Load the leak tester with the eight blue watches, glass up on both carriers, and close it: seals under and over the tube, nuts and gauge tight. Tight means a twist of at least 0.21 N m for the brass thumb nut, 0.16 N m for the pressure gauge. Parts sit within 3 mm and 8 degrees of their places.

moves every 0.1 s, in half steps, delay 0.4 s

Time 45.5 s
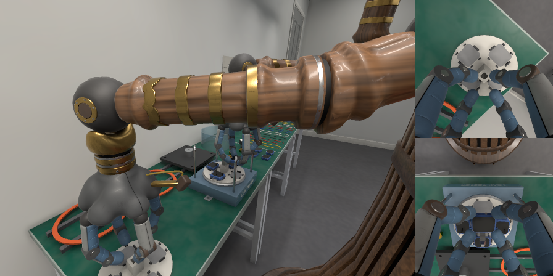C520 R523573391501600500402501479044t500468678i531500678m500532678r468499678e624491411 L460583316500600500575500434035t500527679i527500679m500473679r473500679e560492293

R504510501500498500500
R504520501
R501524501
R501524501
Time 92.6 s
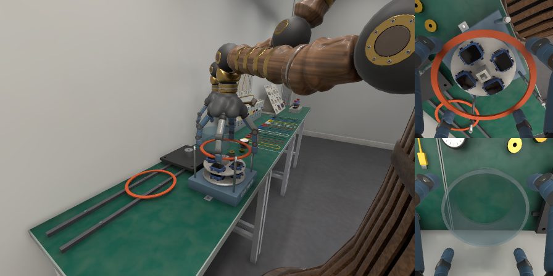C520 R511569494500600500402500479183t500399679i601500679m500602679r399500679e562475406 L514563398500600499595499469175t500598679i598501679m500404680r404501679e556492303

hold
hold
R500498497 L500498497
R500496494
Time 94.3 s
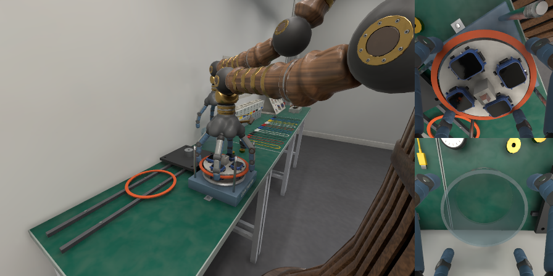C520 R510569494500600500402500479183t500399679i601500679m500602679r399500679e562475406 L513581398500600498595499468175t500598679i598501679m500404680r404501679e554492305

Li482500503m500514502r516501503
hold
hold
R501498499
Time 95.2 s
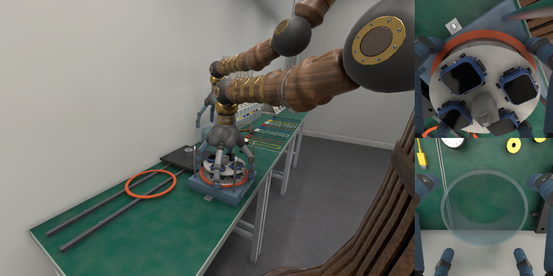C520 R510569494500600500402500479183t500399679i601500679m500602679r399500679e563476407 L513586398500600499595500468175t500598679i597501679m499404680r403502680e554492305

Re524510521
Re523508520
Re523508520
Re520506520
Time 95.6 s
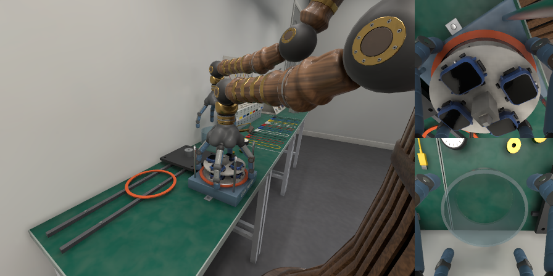C520 R510569494501600500402501479183t500399679i601500679m500602679r399500679e571480411 L513586398500600499595500468175t500598679i597501679m499404680r403502680e554492305

Re520504520
Re517504520
Re515504518 Li482501503m502513502r517499502
Re515504518
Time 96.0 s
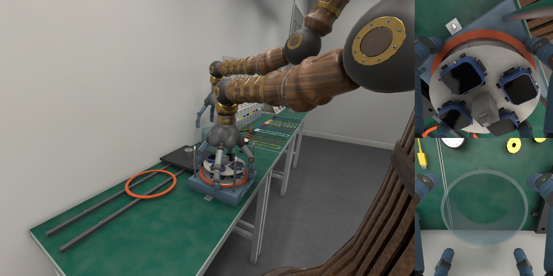C520 R510569494501600500402501479183t500399679i601500679m500602679r399500679e576482415 L513586398500600499595500468175t500598679i597501679m499404680r403502680e554492305

Re514502520
Re513500518
Re513500518
Re513500518
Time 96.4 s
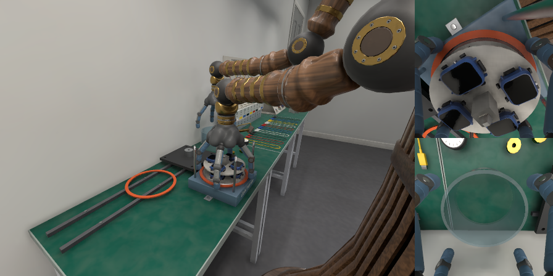C520 R510569494501600500402501479183t500399679i601500679m500602679r399500679e581483418 L513586398500600499595500468175t500598679i597502679m500404680r404501680e554492305

Re511500517
hold
Li481499503m500513502r516501502
hold
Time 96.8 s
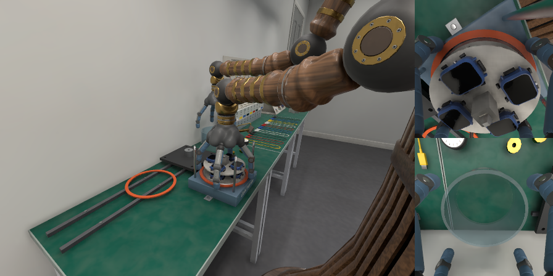C520 R510569494501600500402501479183t500399679i601500679m500602679r399500679e585484422 L513586398500600499595500468175t500598679i598502679m501404680r404501680e554492305

hold
R500512497 Lt500495501i488500502m500509501r511500501
R500528497500502503500 Lt500499500i497500500m500502500r502500500
R500538497 L501498499t500501500i501500500m500499500r499500500
R501540496 L501496499t500501500i502500500m501499500
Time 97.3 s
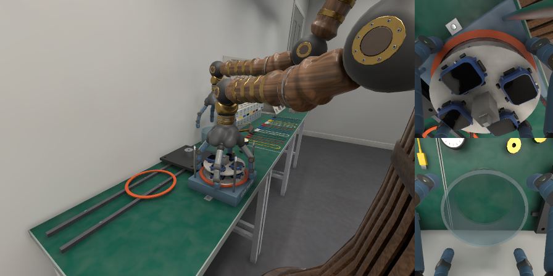C520 R510569494500600500402500479183t500399679i601500679m500602679r399500679e586484423 L513586398500600499595500468175t500598679i597501679m500404680r404501680e554492305

R500528497 Lt500502501i502500501m500498501r499500501
R501516499t500503500i498500500m500498500r503500500 L500494497t500502500i502500500m500498500r498500500
R503508497t500509500i492500500m500492500r509500500 L500484497t500504500i503500500m500497500r497500500
Rt500512500i488500500m500489500r512500500 L501468496500498500500r496499500
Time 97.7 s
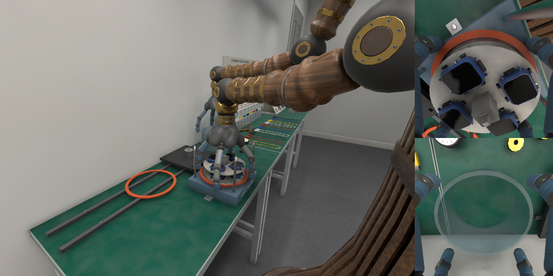C520 R510578494500600499402499479183t500399679i601500679m500602679r399500679e585483424 L513586398500600499595500468179t500600679i600501679m500402679r402501679e554492305

R500500497t500509500i489500500m500489500r511500500 L503440497500496500500t500502500i502499500m500497500
R500498497t500500501i494500501m500495501r507500501 L501416499500492500500t500501500i502499500m500497500r497499500
Rt500512503i476500503m500479503r524500503 L497398497500488500500m500497500
Rt500525503i459500501m500461501r541500500 L487390496500484500500m500498500
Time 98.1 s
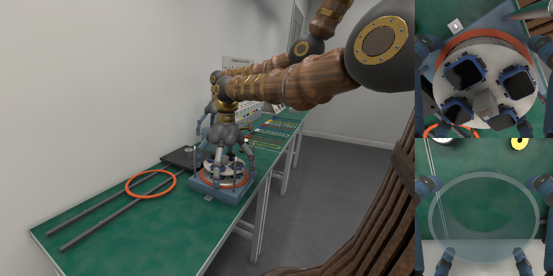C520 R510580494499600500402499479172t500405679i596500679m500596679r405500679e584483424 L513583398500600499595500469185t500603679i602501679m500399680r399501679e554492305

Rt500530501i453500499m500456499r548500498 L470400496499482499500m500499500
L451418495499482499500
Ri454500498 L426446497499482499500
R501496499 L407476494499480499500m500500499
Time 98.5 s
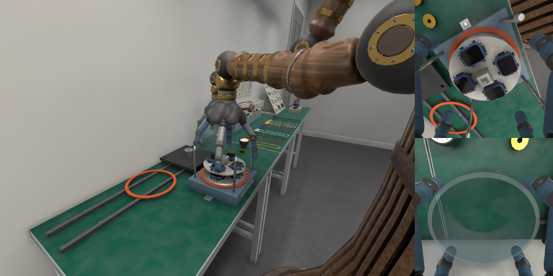C520 R510580494499600500402499480166t500406680i593499679m500592680r408500679e584483424 L512560398499600500597501477191t500605679i605501679m500395680r396500679e556492303

R501484499 L394502492500478500500
R500462497 L388520492500476500500
R500430497500498500500 L390532491500478503500
R501400499 L393540491500478503500
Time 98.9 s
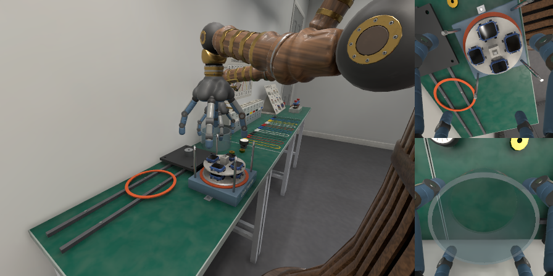C520 R510580494500600500402500480165t500407680i593500679m500592680r408500679e584483424 L496548397500600500600500492191t500605679i605501679m500395679r395500679e550491308

R501380499500496500500 L395550491501480501500
R501374499500494500500 L400558492501484501500
R500376494499494499500 L411570492503488503500
R502386484499494499500 L424578494503492503500
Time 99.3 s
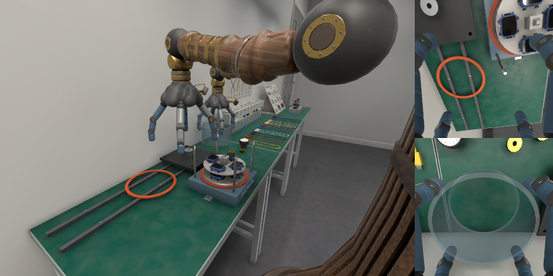C520 R510569494499600500402499479165t500407680i593500679m500592680r408500679e586484423 L475554396500600499600500507191t500605679i605500679m500395679r395500679e541490314

R502408456499494499500 L451578495
R502432422499494499500 L473568496501498504500
R505458394499494499500 L490550496
R506478378499492499500t500528500i453499498r547498497 L500530497
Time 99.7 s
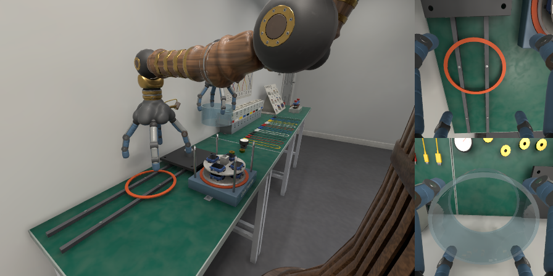C520 R511540492499600501403499474165t500407680i593500679m500592680r408500679e588485421 L451571395501600500598499520191t500605679i605500679m500395679r395500679e526485323

R505492371499490499500 L503512497
R504498370499492499500 L501502499
R504498370497492500500
R502498371497490500500
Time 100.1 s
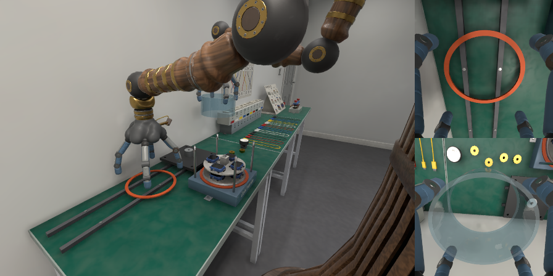C520 R511530471499600501405499469165t500407680i593500679m500592680r408500679e595488413 L447583394500600500598500521191t500605679i605500679m500395679r395500679e521483326

R504500373499492499500
R505500371499492499500
R506500370497492500500
R506504373497494500500
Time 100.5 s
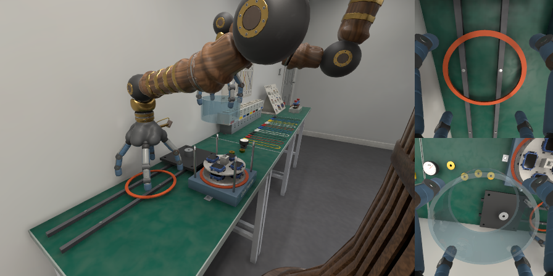C520 R512530442499600501407499463165t500407680i593500679m500592680r408500679e606491405 L447583394500600500598500521191t500605679i605500679m500395679r395500679e521483326

R505520383497494500500
R503538398497494500500
R503556432
R502566465497496500500
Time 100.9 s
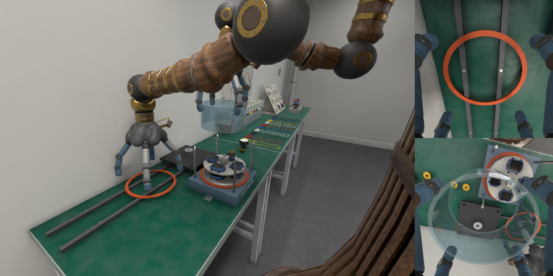C520 R513531414499600501409500459165t500407680i593500679m500592680r408500679e612492401 L447583394500600500598500520191t500605679i605500679m500395679r395500679e521483326

R503554486
R501532496t500528501i453498498
R501514501
R503502500501500501500
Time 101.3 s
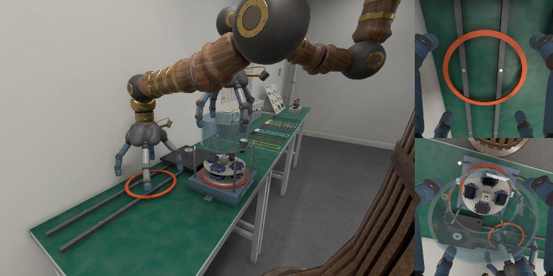C520 R513543398500600500411500455165t500407680i593500679m500592680r408500679e616492399 L447583394500600500598500520191t500605679i605500679m500395679r395500679e521483326

hold
hold
hold
hold
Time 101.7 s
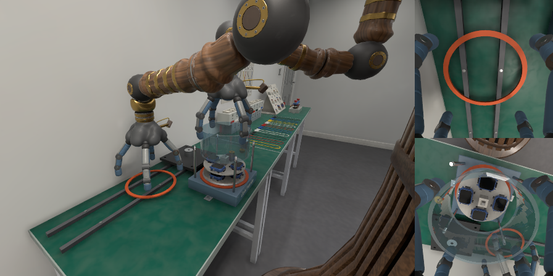C520 R513548398500600500411500455165t500407680i593499679m500591680r408500679e617492399 L447583394500600500598500520191t500605679i605500679m500395679r395500679e521483326

R501498501
R503498503 L503498500
hold
L503498500
Ri453498498r547497498
hold
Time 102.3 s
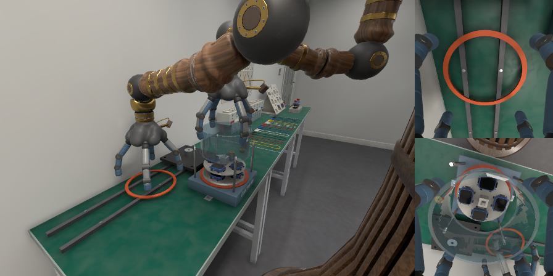C520 R513548398500600500411500455165t500407680i593499679m500591680r408500679e617492399 L447583394500600500598500521191t500605679i605500679m500395679r395500679e521483326

R501504499
R503516500
R503532500497500500500
R503550500
R503558500
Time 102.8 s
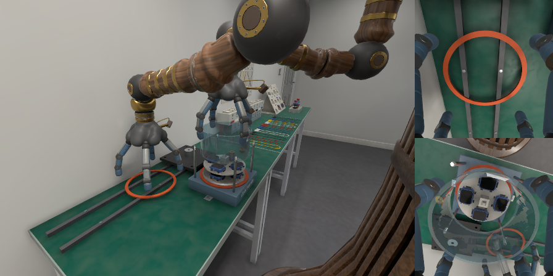C520 R513548398500600500411500455165t500407680i593499679m500591680r408499679e617492399 L447583394500600500598500520191t500605679i605500679m500395679r395500679e521483326

R504554499
R503544497
R501536499
R503524500
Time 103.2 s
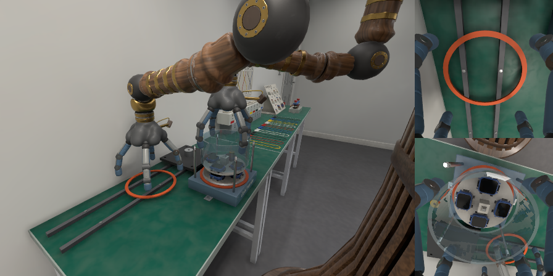C520 R513559398500600499411500455165t500407680i593499679m500591680r408499679e618492399 L447583394500600500598500520191t500605679i605500679m500395679r395500679e521483326

R503512500
R503506500
hold
hold
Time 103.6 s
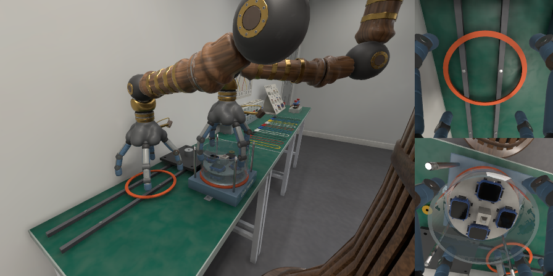C520 R513568398500600499411499455165t500407680i593499679m500591680r408499679e618492399 L447583394500600500598500520191t500605679i605500679m500395679r395500679e521483326

R501498499t500520502i464498501m500468501r536497500 L501512496
Rt500507501i488499501m500489501r512499501 L501528493
Rt500499500i501500500m500501500r499500500 L501538496
R503496500m500502500r499500500 L503540497
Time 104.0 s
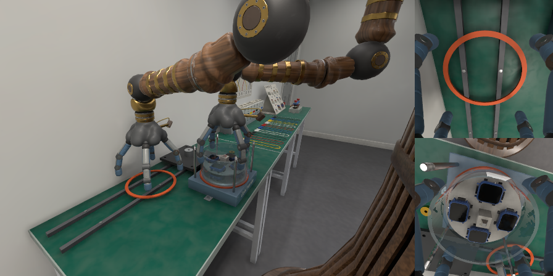C520 R513569398500600499411499455165t500407680i593499679m500591680r408499679e618492399 L447583394500600500598500520191t500605679i605500679m500395679r395500679e521483327

Rt500499500i501500500m500502500r499500500 L503530497
R501492499t500499500i502500500m500502500r498500500 L501518499t500497500i498500500m500503501r502500500
R501482499t500494500i505500500m500506500r494500500 L503508500t500492500i492500500m500509501r507500500
R503468500t500493499i508501500m500508499r492501500 L503502500t500489500i489500500m500512500r511500500
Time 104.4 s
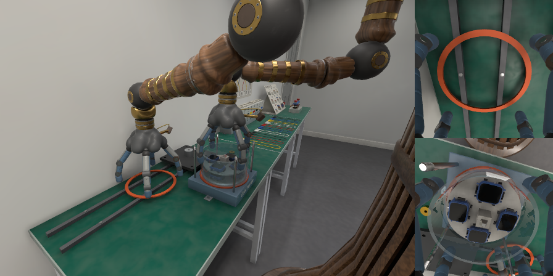C520 R513569398500600499411499455169t500404680i595499679m500593680r406499679e618492399 L447592393500600500598500521191t500605679i605500679m500395679r395500679e519482328

R503442500i505501500m500505499r495501500 Lt500491499i489500499m500511499r510500499
R504422504t500507500i496501500m500499499r504501500 Lt500501500i499500500m500501500r501500500
R514420517t500514500i489500500m500492500r512500500 Lt500499502i493500503m500507503r507500503
R527432536t500515500i489500500m500488500r512500500 Lt500494503i486500504m500514504r514500504
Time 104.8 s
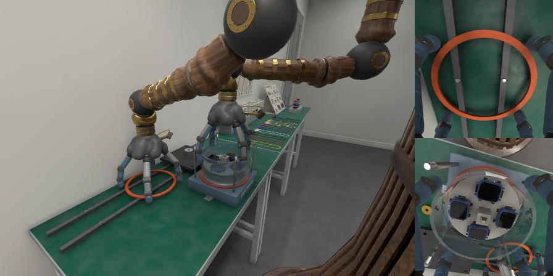C520 R513566398499600499411499455178t500400679i598499679m500597680r402499679e618492399 L447595394500600500598500521180t500599679i599500679m500401679r400500679e518481329

R543452561t500508500i489500500m500488500r512500500 Lt500491502i483499503m500516503r516500503
R560474581i488500500m500488500r512500500
R570492594t500502500i488500500m500488500r512500500 L503500500500500500500
R572504598t500504500i488500500m500488500r512500500 L503496500i485500502
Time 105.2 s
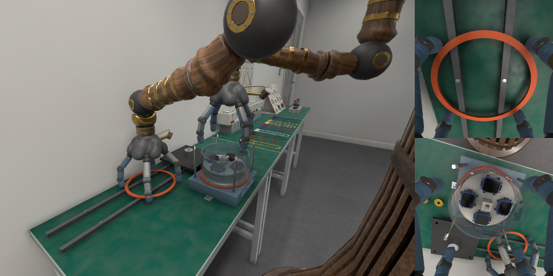C520 R516549402499600499411499455163t500410679i593500679m500593679r409500679e621492399 L447595393500600500598500520176t500599680i598501679m500403679r402501680e518481329

R570508597t500507500i488500500m500488500r512500500 L503484497
R570508597t500509500i488500500m500488500r512500500 L501468499
R572508595t500509500i488500500m500488500r512500500 L500440500500498500500
R572508595503500497500t500509500i488500500m500488500r512500500 L501414499500496500500
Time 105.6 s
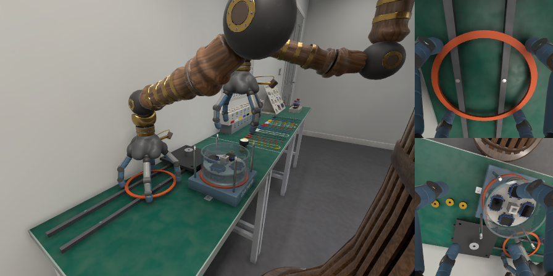C520 R530546422499600498411498455144t500415679i579500679m500578679r423500679e631491398 L447594394500600500598500520175t500598680i597500680m500403680r403501680e518481329

R569508595t500509500i488500500m500488500r512500500 L506396497500494500500
R566508590t500511500i488500500m500488500r512500500 L511388500499492499500
R557506578t500512500i488500500m500488500r512500500 L530390502499492499500
R546506564t500512500i488500500m500488500r512500500 L552400502499490499500
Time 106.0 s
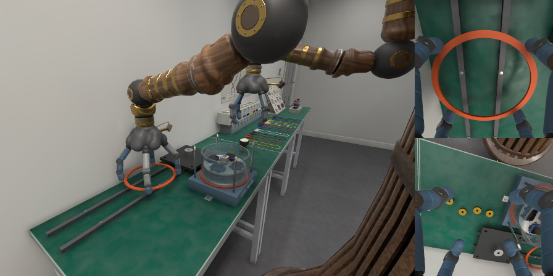C520 R546548444500600498411499455118t500426679i564500679m500564679r437500679e638491397 L447582393500600501598500522175t500598680i597501680m500403680r403501680e522484325

R534504543t500512500i488500500m500488500r512500500 L578420502499490499500
R521500524t500513500i487500500m500488500r512500500 L599442503499490499500
R508498509t500513500i488500500m500489500r507500500 L612466505497488497500
Rt500513500i494500500m500494500r505500500 L617484505497488497500
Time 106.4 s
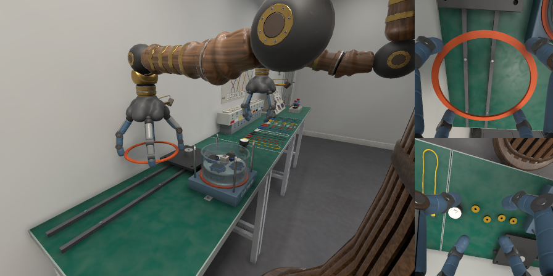C520 R558550462500600498411499455090t500440679i550500679m500550679r451500679e639491397 L454558394499600501596500528175t500598680i597501680m500404680r403501680e530487321

Rt500513500i496500500m500496500r504500500 L619498506499490499500
Rt500503499i494500498m500494498r507500498 L620506505499490499500
Rt500502500i499500500m500498500r502500500 L617508505500492497500
R501498499t500502500 L615508505500494497500
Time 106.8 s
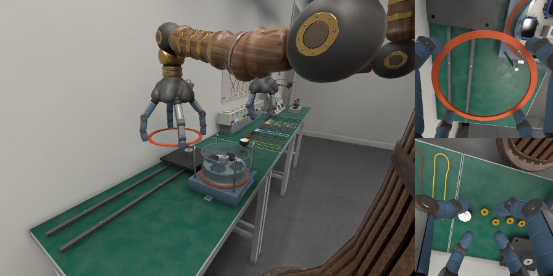C520 R561550465500600499411500455061t500457679i537500679m500537679r462500679e638491397 L477549395499600500593500537175t500598680i597501680m500404680r403501680e542490314

L596518503500494500500
Ri501500500m500501500 L569528502500496500500
L540528500
L516524499
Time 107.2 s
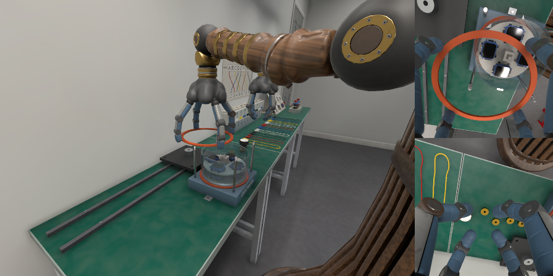C520 R561550465500600499411500455052t500463679i534500679m500534679r466500679e638491397 L504550397500600500590500543175t500598680i597501680m500404680r403501680e553492306

L503514497
L500502497501500499500
hold
hold
